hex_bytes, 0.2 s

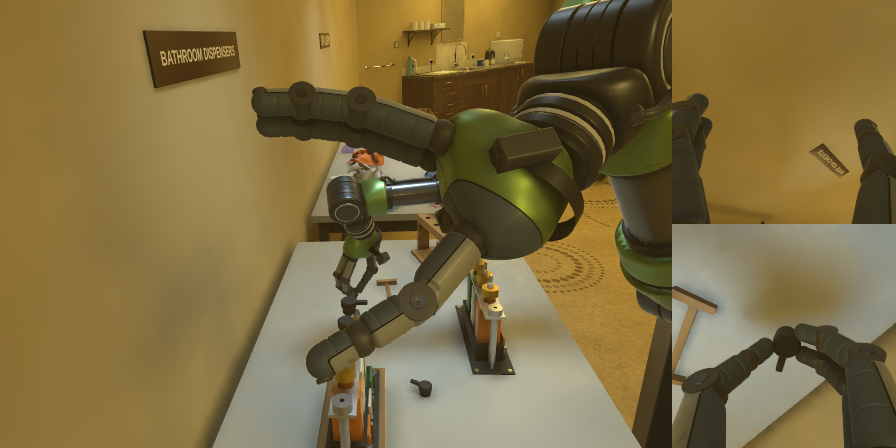R 7 532 929, -20 98 1, -76 -15 -63, 18, tips 0 -17 145, 12 17 146, -12 17 146. L -24 94 240, -98 8 -19, 19 73 -66, 126, tips 0 75 145, 12 -74 147, -12 -74 147. Base. Camera 653, -2 37 93, 100 7 0

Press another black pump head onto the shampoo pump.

8098296606176AF9C5FB08008207F18007E57FA8007E07F3800800800800800800000800800800800800800800800800800800800
